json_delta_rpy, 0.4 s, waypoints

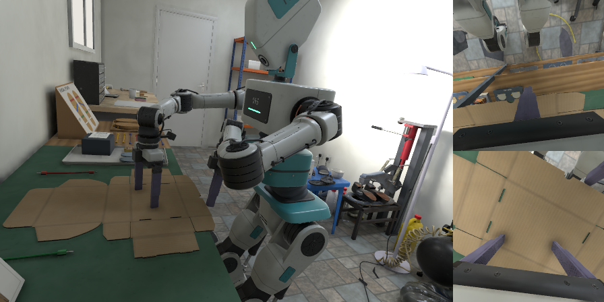R 496 7 15, 0 0 -100, -33 94 0, 128. L 288 65 7, 17 1 -98, -2 100 1, 0. Base. Camera 538 824 422, -34 -90 -27, -94 31 12

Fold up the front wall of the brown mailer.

{"right": {"position": {"x": -0.1, "y": -0.9, "z": -14.0}, "rotation": {"roll": -0.3, "pitch": 0.1, "yaw": 0.0}}, "left": {"position": {"x": 11.4, "y": -1.6, "z": -6.6}, "rotation": {"roll": -0.1, "pitch": 0.0, "yaw": 0.0}}}
